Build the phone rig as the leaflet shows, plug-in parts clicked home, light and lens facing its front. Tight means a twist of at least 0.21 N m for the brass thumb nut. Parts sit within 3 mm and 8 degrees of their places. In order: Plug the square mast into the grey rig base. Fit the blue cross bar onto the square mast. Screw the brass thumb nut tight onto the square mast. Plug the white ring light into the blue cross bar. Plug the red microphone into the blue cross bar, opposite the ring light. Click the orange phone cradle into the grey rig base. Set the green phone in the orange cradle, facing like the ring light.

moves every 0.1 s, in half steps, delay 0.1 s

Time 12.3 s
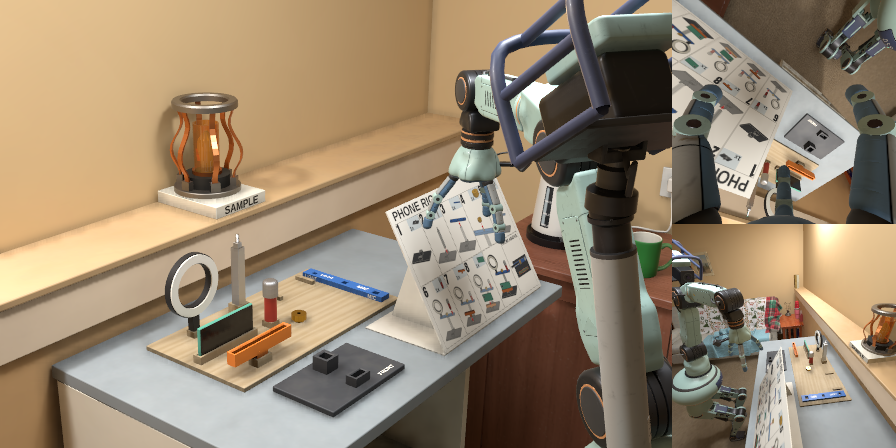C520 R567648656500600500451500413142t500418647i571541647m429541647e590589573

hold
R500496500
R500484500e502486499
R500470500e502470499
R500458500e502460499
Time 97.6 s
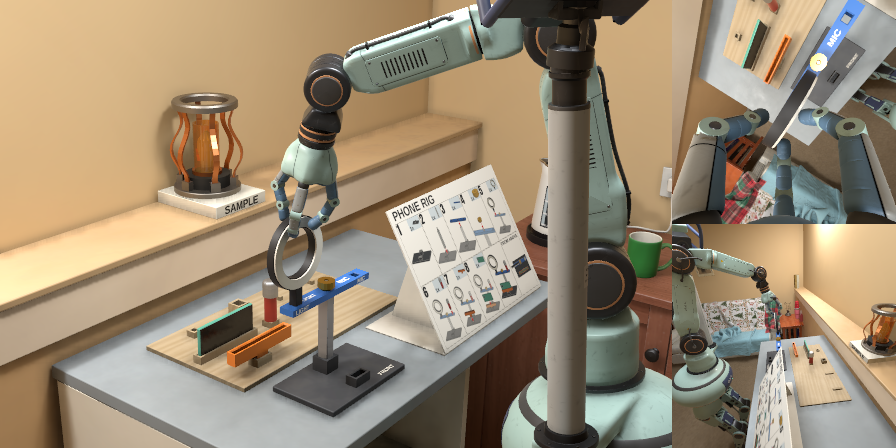C520 R488631612480597517576526440042t500471646i525515646m475514647e583550590

R500444506500502500500
R498436520500506500500
R489458552496514502500
R479492580494520500500
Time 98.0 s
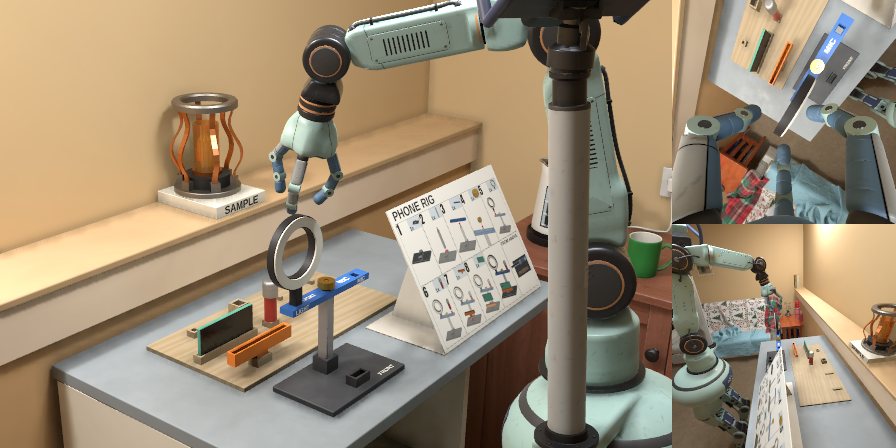C520 R487619617480597517572526436059t500462646i532519646m467519647e583550591

R473528589491526499500
R474552584491530499500
R478566574491532499500
R481572566490532497500
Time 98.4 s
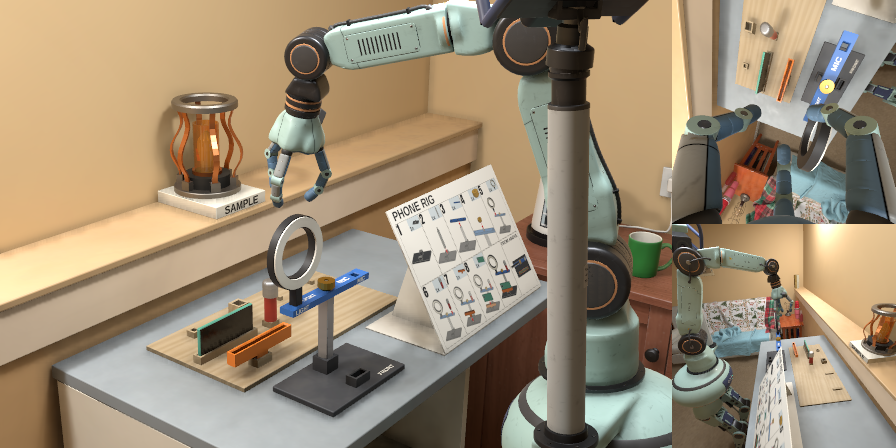C520 R481631636485598512555519419059t500462646i532519646m467519647e571555597

R483572559490534497500
R483574554492534497500
R484572552492532497500
R486574551492534497500
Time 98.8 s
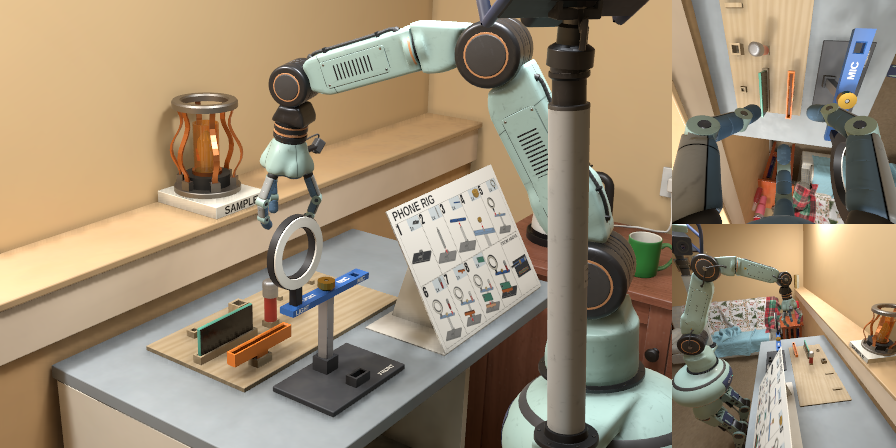C520 R478645647490599509536512408059t500462646i532519646m467519647e560562606

R486576551492534497500
R485576554492534497500
R484578556493532494500
R485580558493532494500
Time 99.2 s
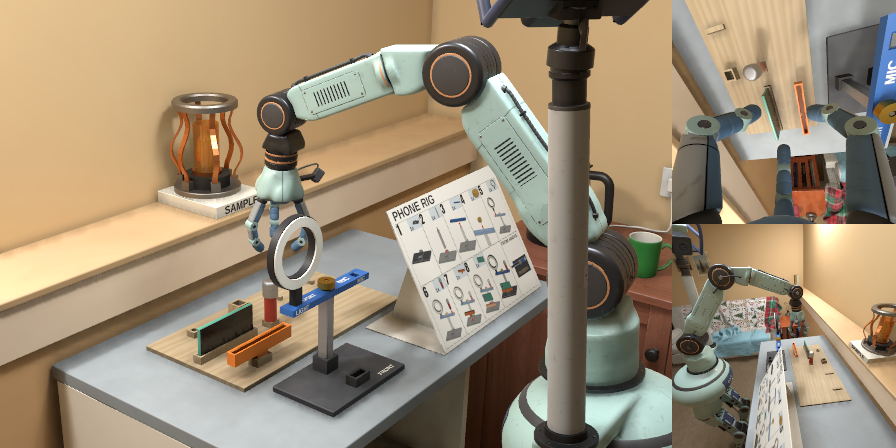C520 R475661658495600504512505401059t500462646i532519646m467519647e549572615

R484580561494530496500
R486576562496526495500
R488564555498520496500
R490550545499514498500
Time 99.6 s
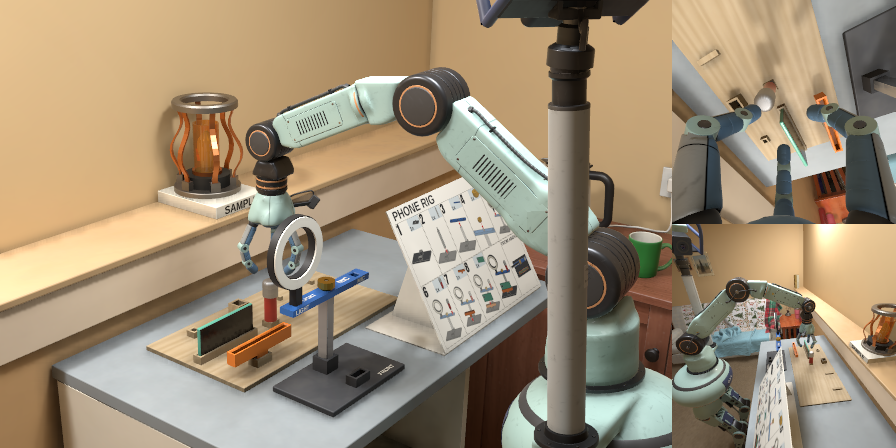C520 R472677671500600501492501400059t500462646i532519646m467519647e540587625

R494532528500508500500
R497520519500504500500
R497508510500502500500
hold
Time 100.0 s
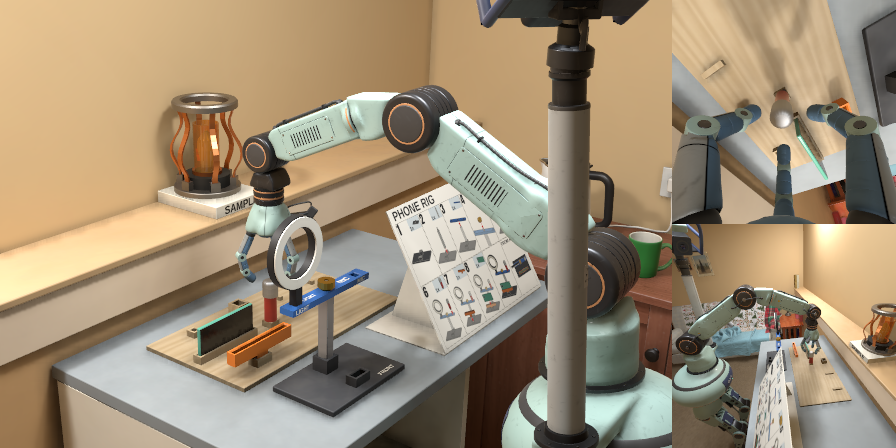C520 R471682676500600500488500401059t500462646i532519646m467519647e538593629

R500500500
hold
hold
hold
R498512501t500505500i496498500m505498500
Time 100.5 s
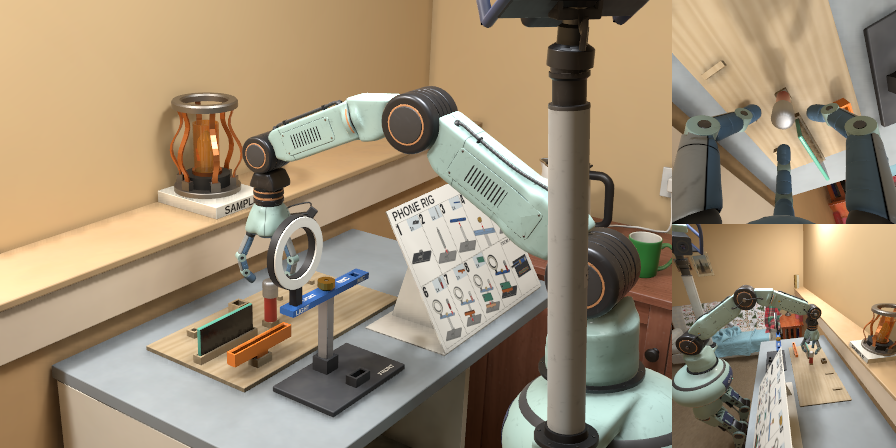C520 R471682676500600500488500401059t500462646i532519646m467519647e538593629

R498526501
R498534501498500501500i496498500m505498500
R500532500t500505500i496498500m504497500
R500526500i496498500m504497500
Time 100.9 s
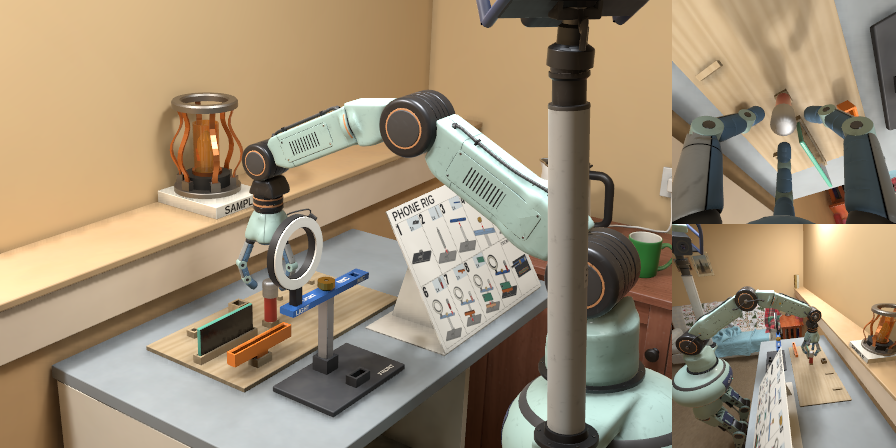C520 R470688676500600500488500401050t500467646i529517646m472517647e537596630

R500516500t500504500i496498500m504497500
Rt500504500i496497500m505497500
Rt500504500i496497500m505497500
R500500500t500504500m505497500
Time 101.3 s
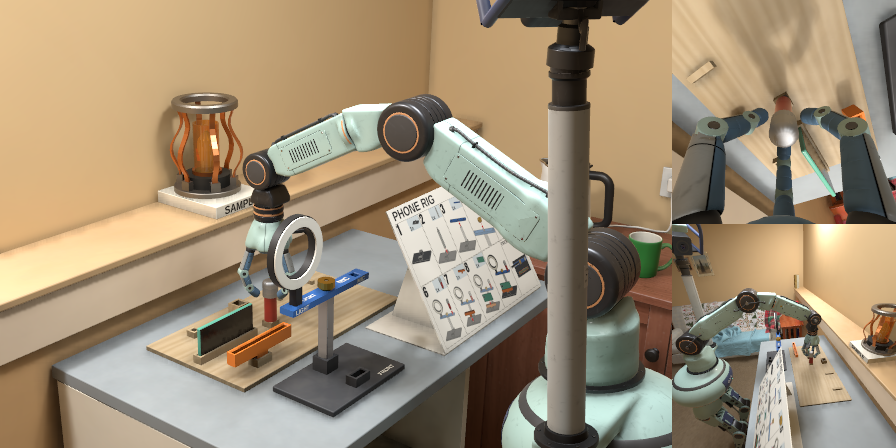C520 R470690676500600500488500401039t500472646i524514646m477513647e536597630

Rt500504500i496498500m505497500
Rt500504500i496498500m505497500
R500498500t500504500i496498500m505497500
R500494500t500499500i496498500m501500500
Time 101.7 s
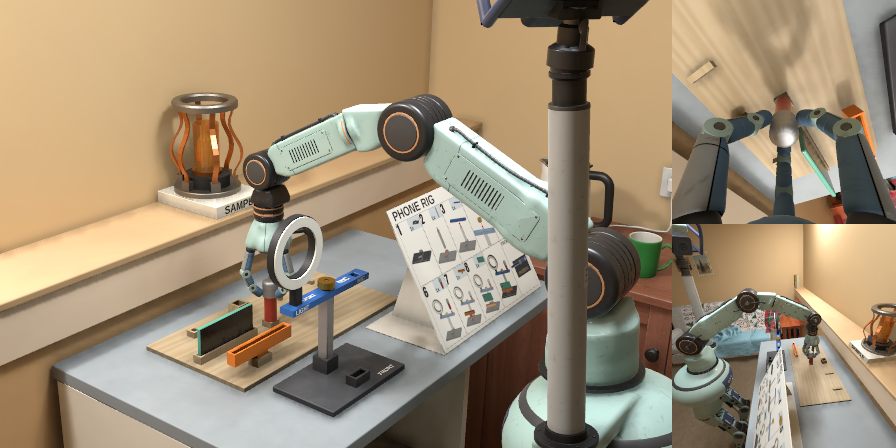C520 R470691676500600500488500401029t500477647i521512647m482511647e536597630

R500490500t500507497i491495496m510494495
R500484500t500521489i475485484m526485482
R500482500t500533480i463479470m538478467
R500484500t500534478i461478466m540477464
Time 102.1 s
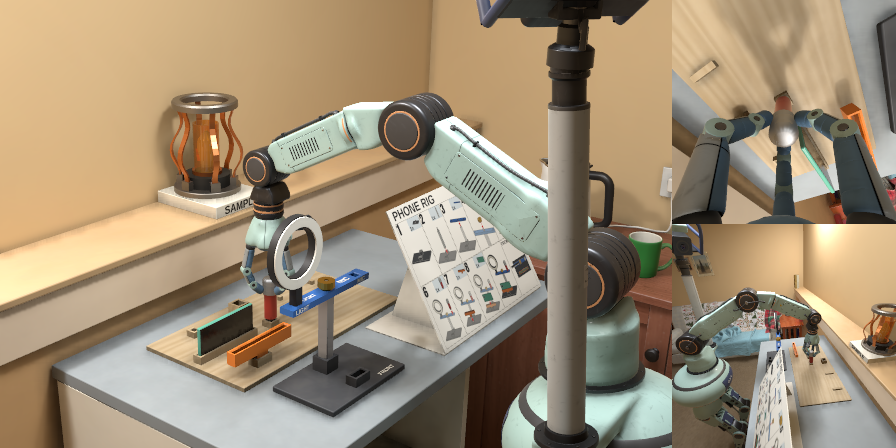C520 R470688676500600500488500401025t500478646i518511646m484509646e537595630

R500486500i462478467m539477465
R500490500m538477465
Rt500532480
Rm538476465
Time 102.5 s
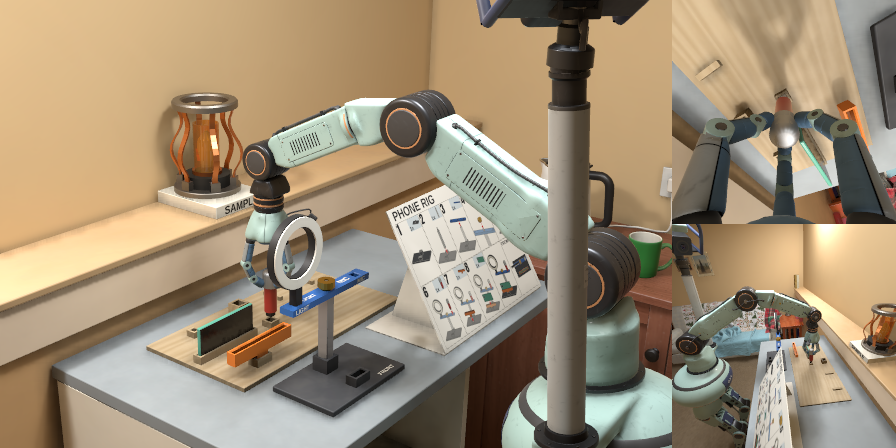C520 R471686676500600500488500401024t500479645i518511645m484510646e537595630

hold
hold
R511484491
R525468481
R540450471
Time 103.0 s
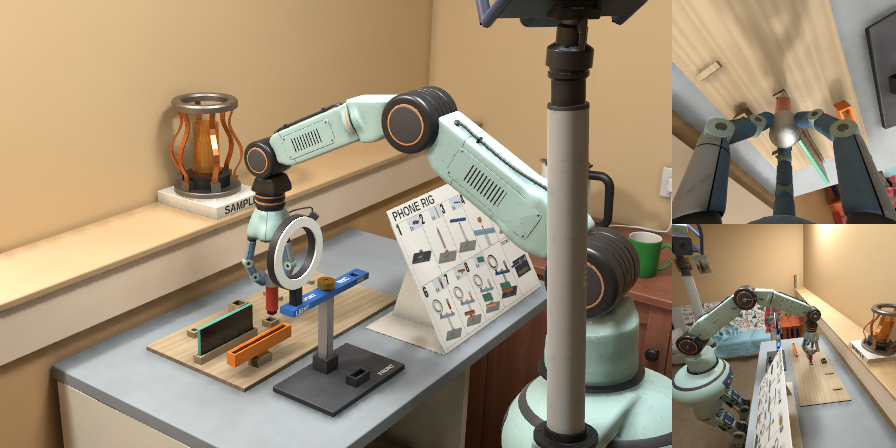C520 R474681674500600500488500401024t500479645i518511645m484510646e540590628

R552440464
R558434461
R557434460
R557432460
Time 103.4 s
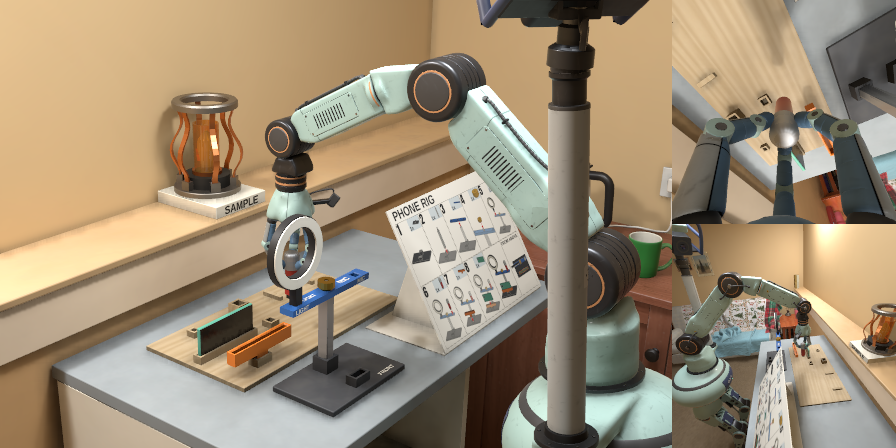C520 R485669666499600500488500401024t500479645i518511645m484510646e551574620

R557432460
R559432459
R559432459
R561436458
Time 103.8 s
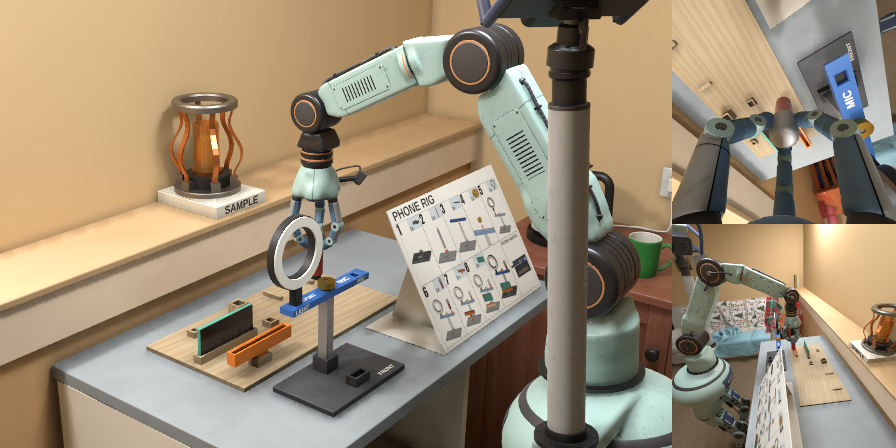C520 R497655657499600500488500401024t500479645i518511645m484510646e564561611

R561442458
R555460460
R547480468
R534496478
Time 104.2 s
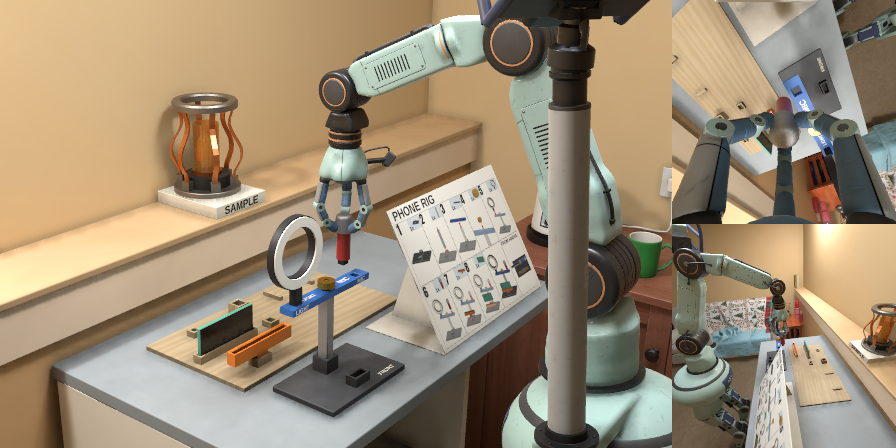C520 R510646649499600500488500401024t500479645i518511645m484510646e576554603

R518502486i462477466m537475465
R508502493
R503502497
hold
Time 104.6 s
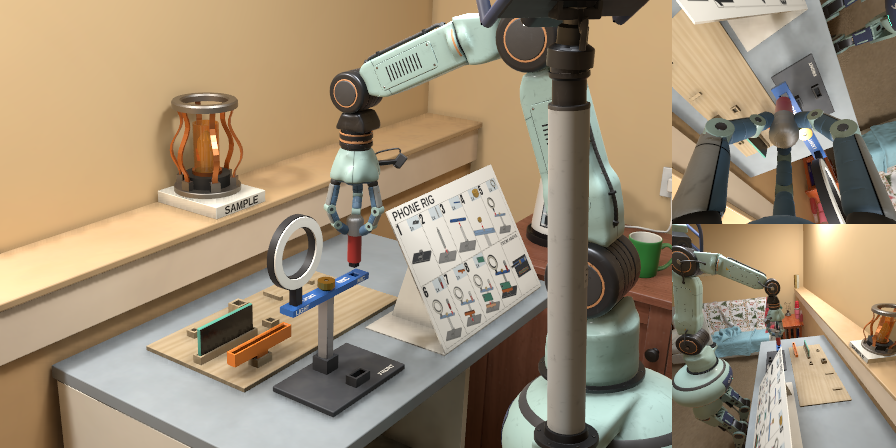C520 R512647647500600500488500401024t500479645i518511645m484509646e578553601

hold
hold
R500502500
R502504499
R502508499
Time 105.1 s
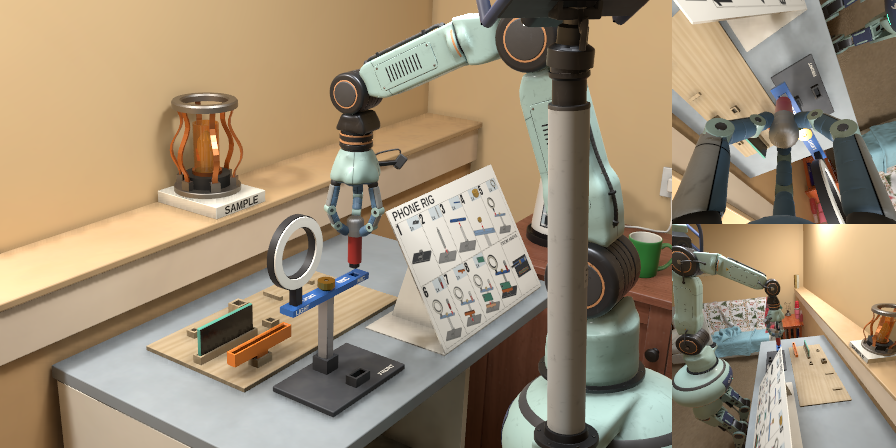C520 R512647647500600500488500401024t500479645i518511645m484509646e578553601

R500508500
R499508498
R501508497501500502500
R502508499
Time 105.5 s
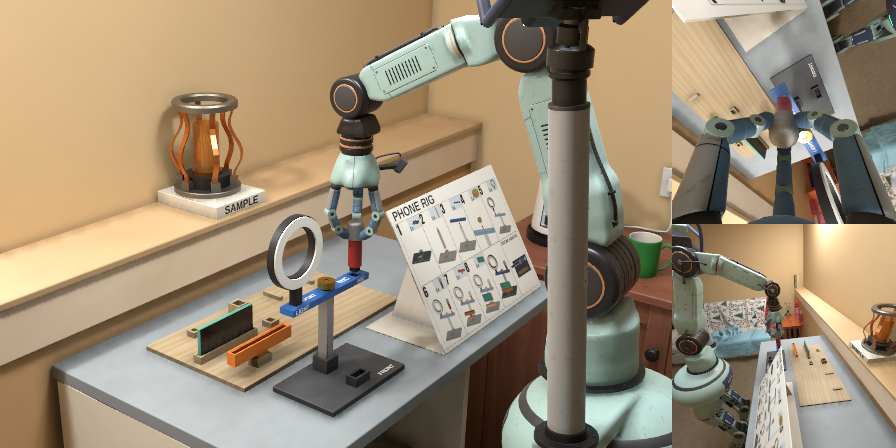C520 R512649646499600500488500401024t500479645i518511645m484509646e578553601

R500508500
R500510500
R500510500
R500510500
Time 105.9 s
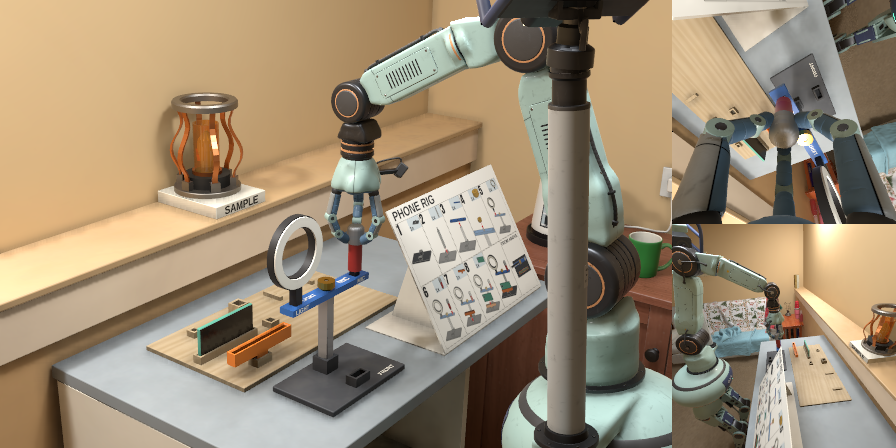C520 R512651646499600500488500401024t500479645i518511645m484509646e578553602

R500510500
R500510500
R500508500
R500506500
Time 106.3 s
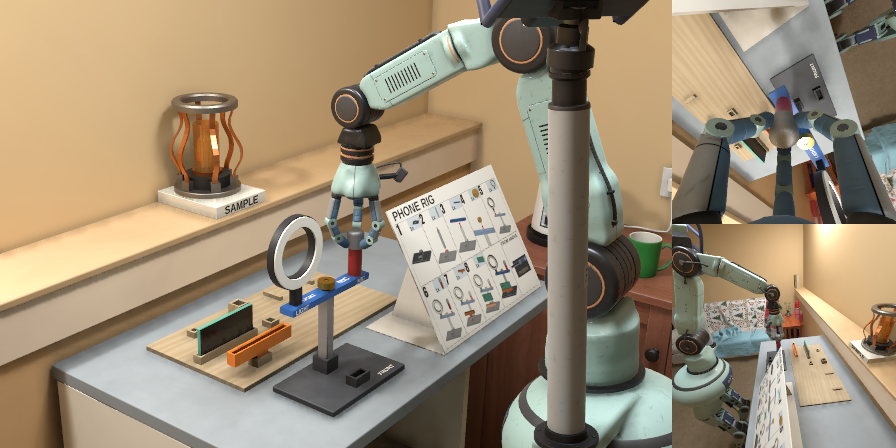C520 R512653646499600500488500401024t500479645i518511645m484509646e577554602

hold
R500500500
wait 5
R500502500t500533479i462476465m538474463
R500504500t500534478i461476464m539474462
R500508500
R500512500
R500516500
R500520500
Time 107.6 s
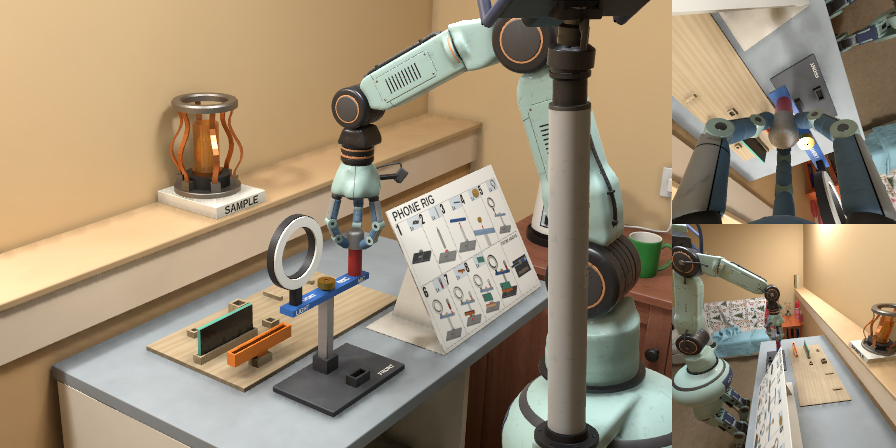C520 R512653646499600500488500401024t500479645i517511644m484509645e577554602

R500522500t500535477m541477461
R500524500
hold
hold
R500508500
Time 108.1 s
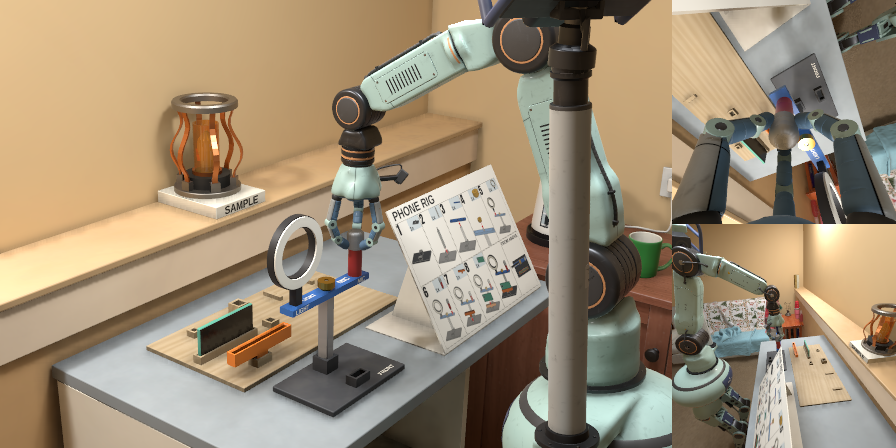C520 R512654646498600501488500401023t500480645i517511644m484510645e577554602

R500498500
R500496500
hold
hold
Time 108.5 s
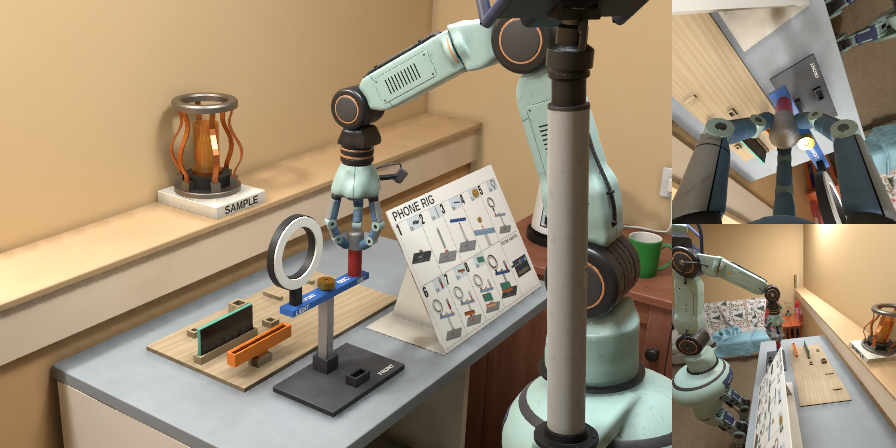C520 R512653646499600500488500401024t500479645i517511645m484510645e577554602

Rt500519491i477486486m524486485
Rt500499500i499500500m501500500
Rt500498500i501501500m499501500
Rt500496500i503502500m497502500
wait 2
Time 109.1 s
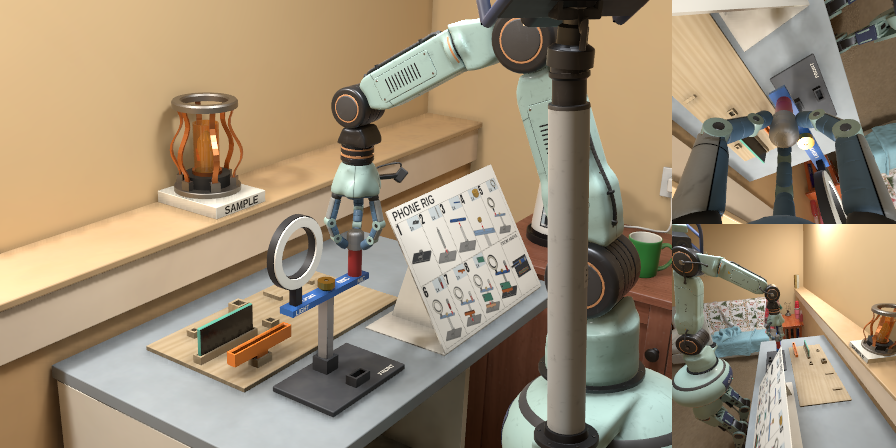C520 R512653646499600500488500401031t500476645i520513646m481512646e577554602

Rt500501500
Rt500500501i502500500m496502500
Rt500498501i502500501
R500498500i503500501
hold
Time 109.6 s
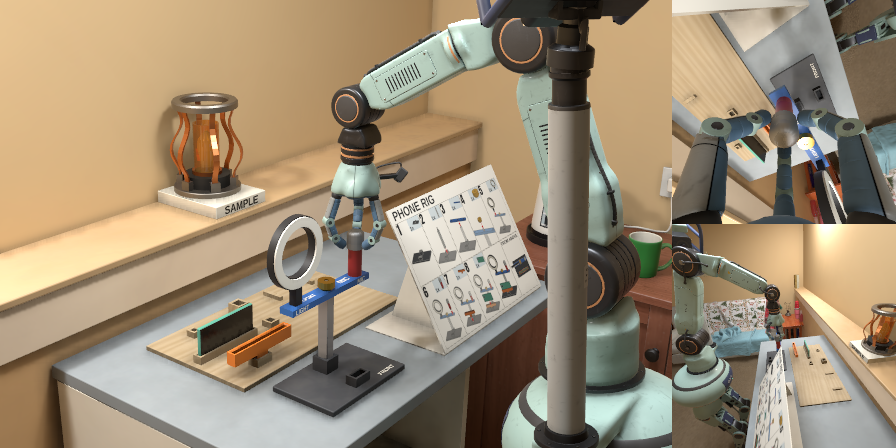C520 R512653646499600500488500401036t500474646i523513646m477514646e577554602

Rt500499500m499500500
Rt500499500
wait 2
R500482500t500488500i511507500m489506500
R497460499500502500500t500487500
R487440501500512500500i510506500m490506500
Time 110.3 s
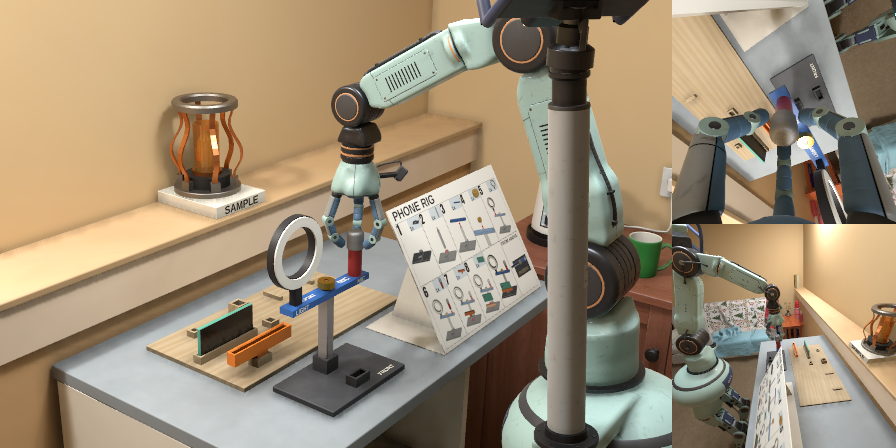C520 R512648646499600500487500401054t500464646i530518647m470517646e578553601

R472434505500524500500
R439454510496542502500
R410482513494558502500
R402512514492566501500
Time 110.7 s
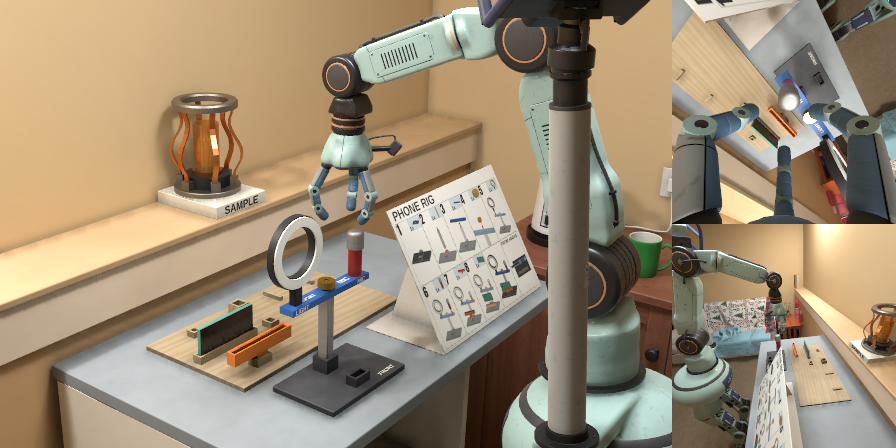C520 R503638648498600499465498406064t500460646i535520647m465520646e572556604

R410530513490570502500
R423544508489570505500
R435552505491570504500
R444560501489570500500
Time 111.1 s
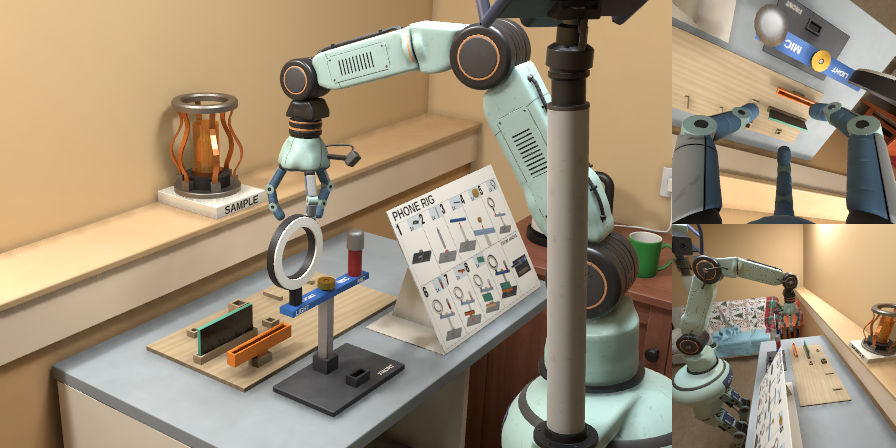C520 R485645650495600493423492436065t500459646i535520647m465520646e558565611

R452566498487570499500
R458570493487572501500
R466574490487572499500
R472578485488570496500
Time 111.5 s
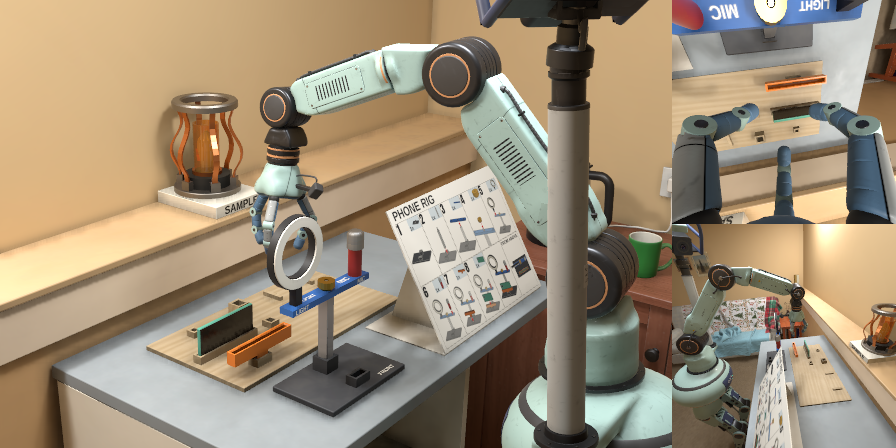C520 R474659649491599488402489485065t500459646i535520647m465520646e550572616

R477584481487570495500
R481590473487570495500
R483592470489566494500
R490582470491552493500
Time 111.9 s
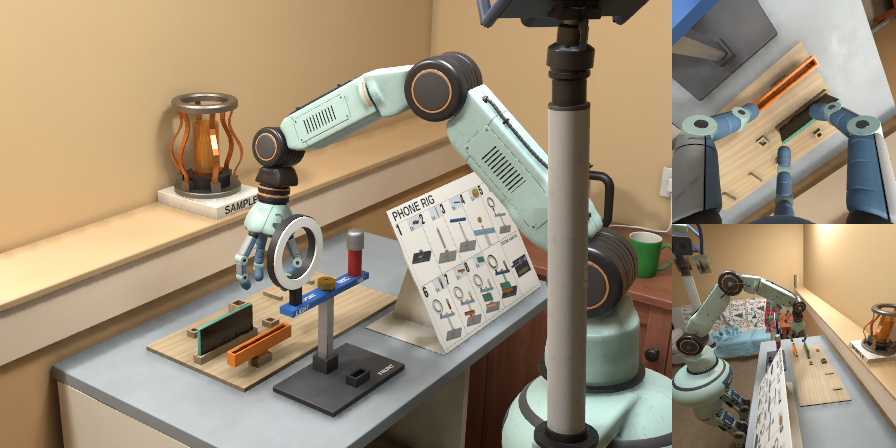C520 R469678644488598484407495537065t500459646i535520647m465520646e543579617

R494566474495538493500
R496544480497522497500
R499526487499512498500
R500512494500506500500
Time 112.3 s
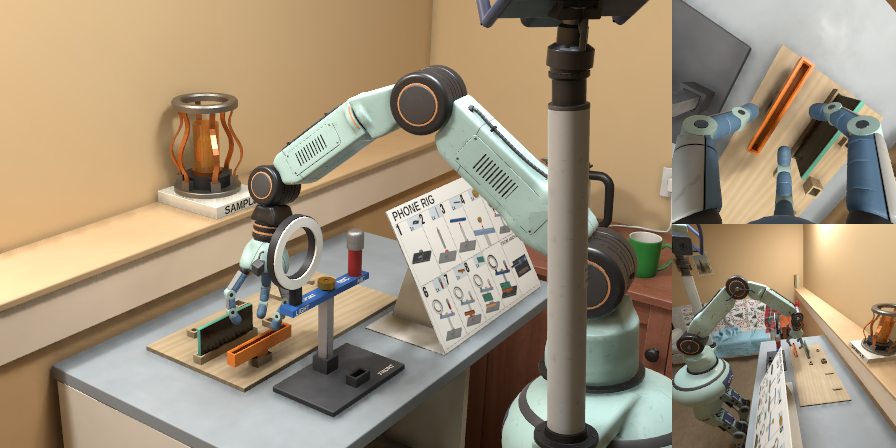C520 R468691639487598483419500559065t500459646i535520647m465520646e539582617

R499504498
hold
hold
R500500500
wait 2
R501514502t500511500i490494500m510494500
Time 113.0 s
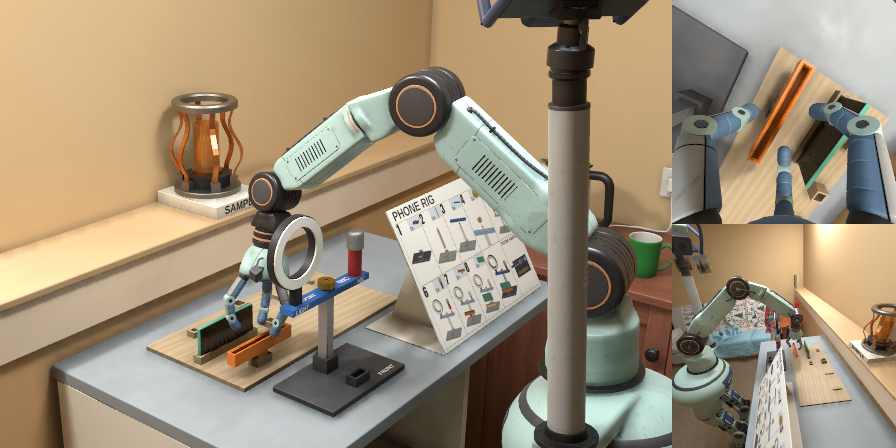C520 R468692638487598483420500560065t500459646i535520647m465520646e539582617

R501528502
R499536503502500499500t500511500i490494500m510494500
R498536501t500511500i489494500m510494500
R500528500t500511500i490494500m510494500
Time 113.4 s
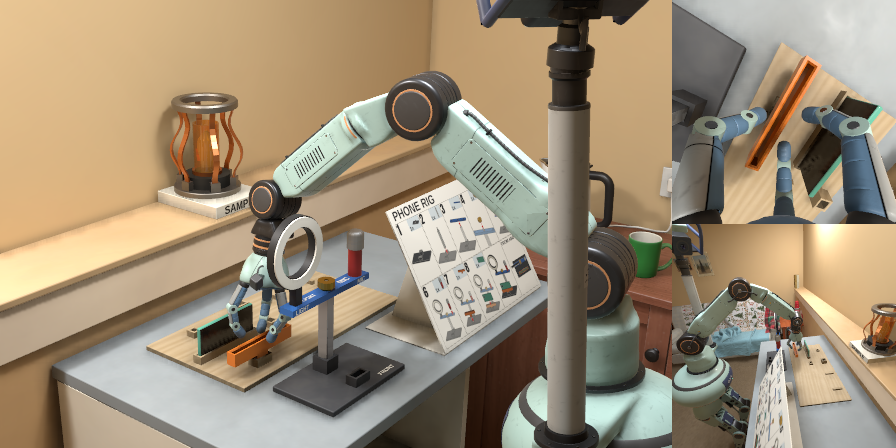C520 R467698639487598484420500560042t500471646i525515647m475515646e537586618

R500518500t500504499i494497498m506497498
R500508500t500516493i479488489m521488489
Rt500528484i467480474m533481475
Rt500536476i462477465m537477466
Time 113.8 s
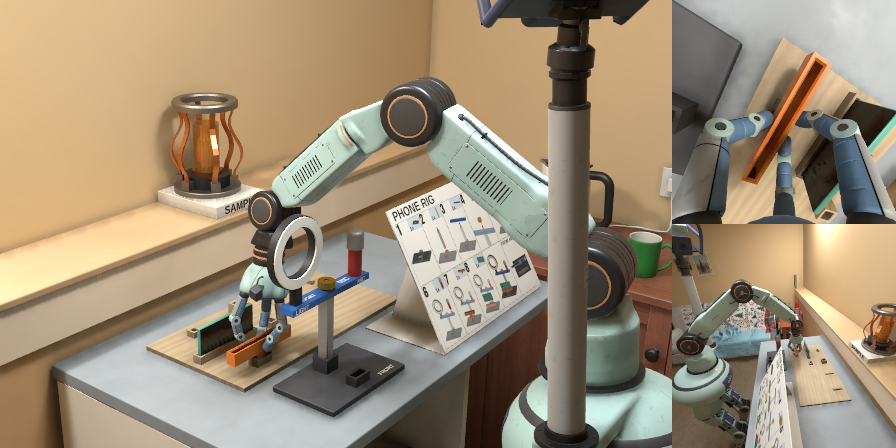C520 R467701639487598484420500560019t500478645i513509644m487509643e536587619

Rt500536475i473479473m527479474
Rt500538473i476478475m523478476
Rt500536476i472478471m527478472
hold
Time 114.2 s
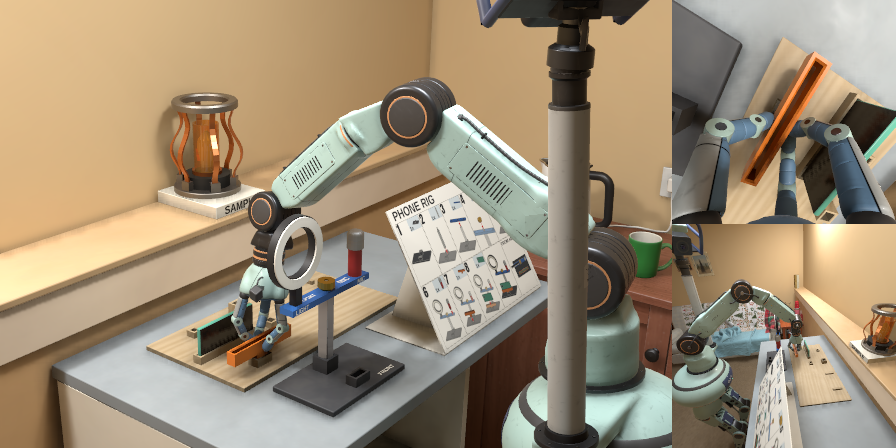C520 R467701639487598484420500560011t500479645i505509641m495509640e536587619

hold
Ri472478470m527478471
hold
R500498500t500535477
Ri473478471m527479472
R500494500
R500486500
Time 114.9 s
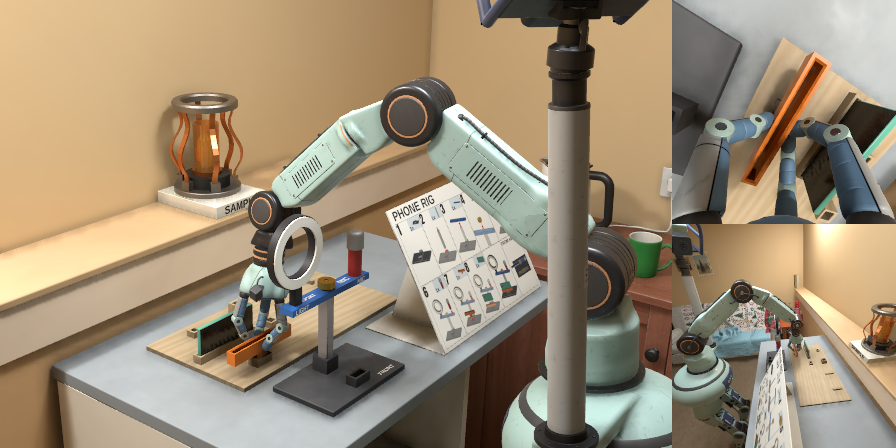C520 R467701639487598484420500560011t500479645i505509641m495509641e536587618

R500478500
R501476502
R501480502
R500484500
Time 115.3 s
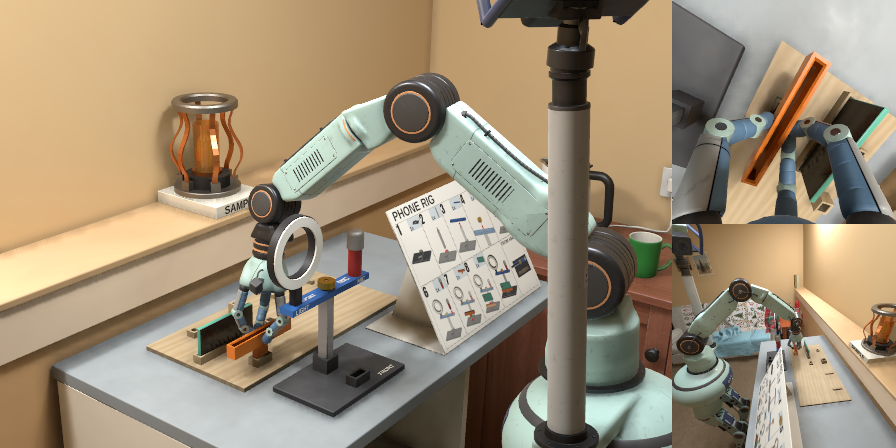C520 R468696639487598484420499560011t500479645i505509641m495509641e538584618

R499490498
R500494500
hold
hold
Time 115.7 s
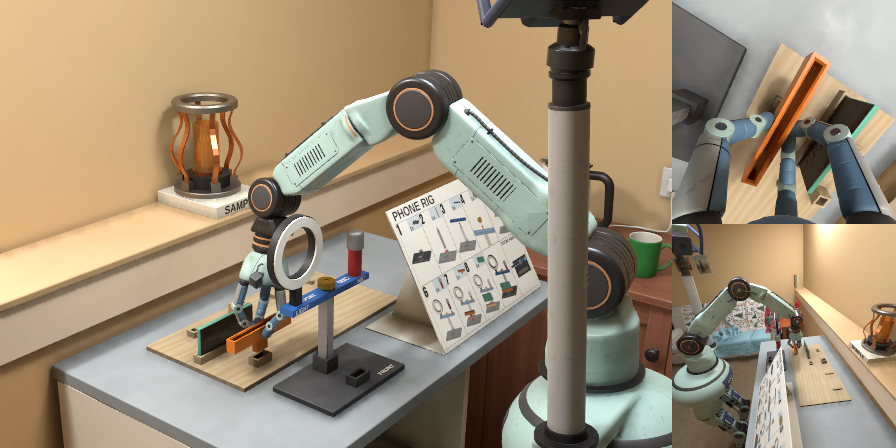C520 R468694639487598484420499560011t500479645i505509641m495509641e538584617

hold
R487490484
R474480463
R462470438
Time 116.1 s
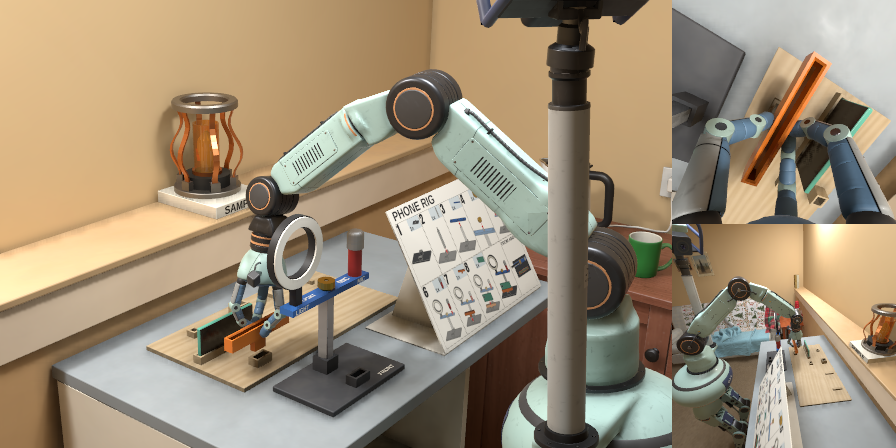C520 R465692635487598484420499560011t500479645i505509641m495509641e538583615

R457464420
R459460411
R466460406
R475464402
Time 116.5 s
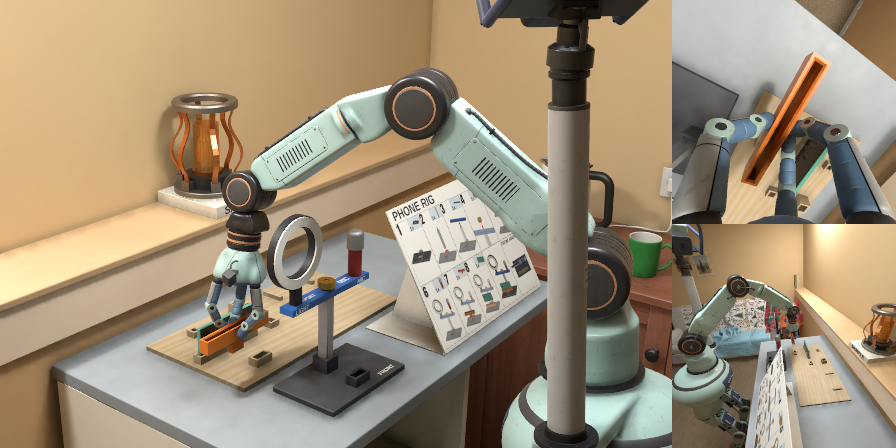C520 R456684617487598484420499560011t500479645i505509641m495509641e536580606

R483466399
R493470399
R508472397
R525476401
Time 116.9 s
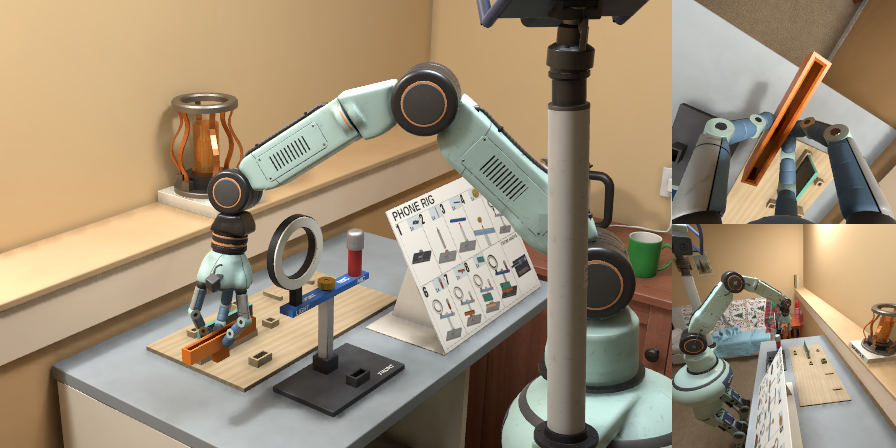C520 R455678595487598484420499560011t500479645i505509641m495509641e538575595

R545482408
R567492425500502500500
R584500446
R596510476498500501500
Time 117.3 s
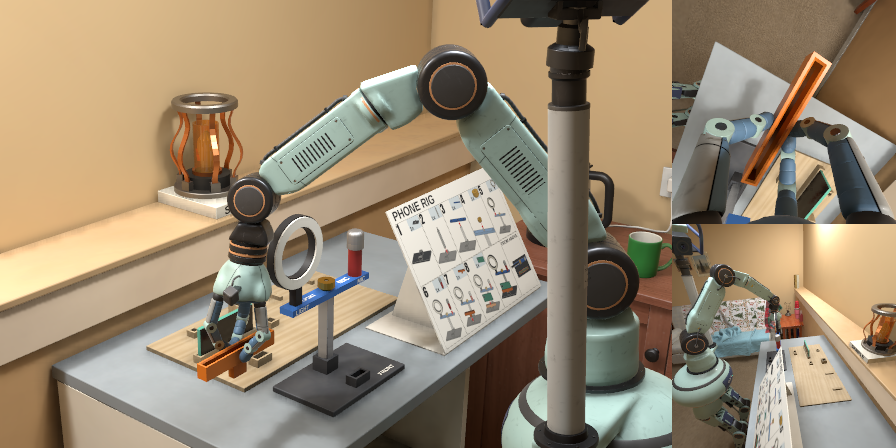C520 R468676578487598485421499561011t500479645i505509641m495509641e548566589

R601518504
R596524530
R591526547
R583526561
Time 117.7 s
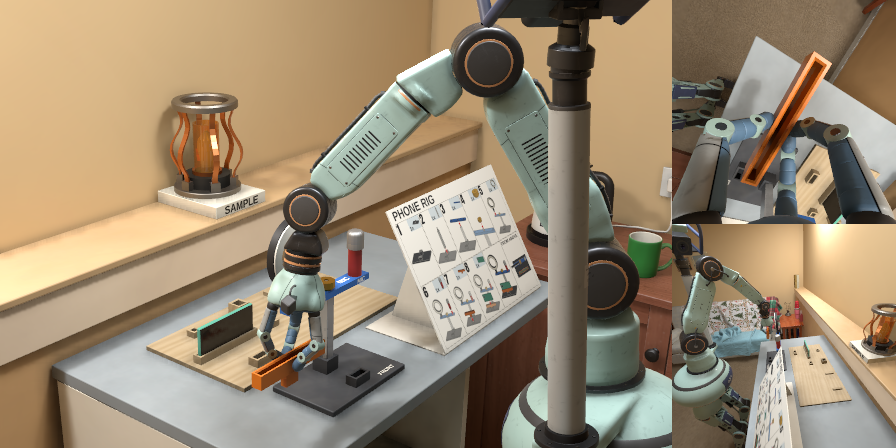C520 R489681583486598484421499561011t500479645i505509641m495509641e559559591

R576528570
R568528578502500499500
R562528583
R554528586
